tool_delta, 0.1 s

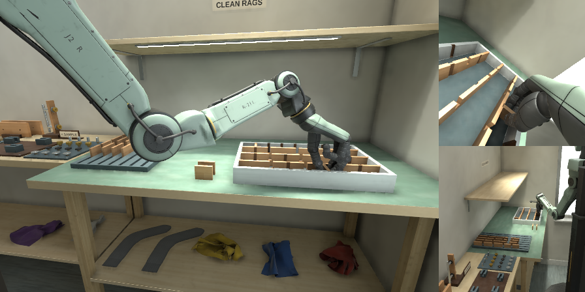R 298 245 599, 5 100 -3, 99 -5 -12, 7, tips 20 44 149, 31 70 150, 8 70 150, -13 45 71. Base. Camera 295, 0 28 96, 100 2 0

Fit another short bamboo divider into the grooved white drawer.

R500500499500500500501t500500499i500501500m500501500r500500500 B500500500
